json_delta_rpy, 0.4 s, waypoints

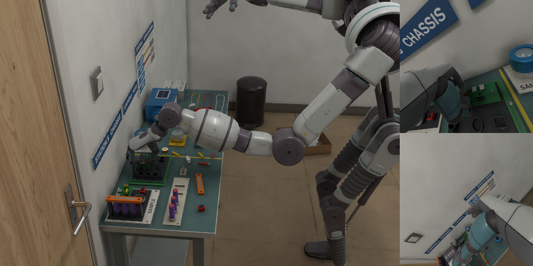R 603 26 1373, 46 73 -51, 70 -65 -30, 119, tips 21 -14 152, 30 130 154, 6 130 155. L 878 304 839, 0 1 -100, -96 -27 0, 2, tips 24 -41 134, 27 -73 136, 9 -55 93. Base. Camera 504 1614 1807, 10 -85 -52, -99 -11 -1

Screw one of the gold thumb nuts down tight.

{"right": {"position": {"x": 0.4, "y": -0.1, "z": -0.6}}, "left": {"position": {"x": 2.7, "y": -2.3, "z": -2.2}, "rotation": {"roll": -0.3, "pitch": 0.4, "yaw": -42.5}, "grip": 0.00, "thumb": {"thumb_x": 0.4, "thumb_y": -3.1, "thumb_z": -1.8}, "index": {"index_x": 0.5, "index_y": 4.2, "index_z": -1.9}, "middle": {"middle_x": 0.0, "middle_y": -0.1, "middle_z": -6.3}}}
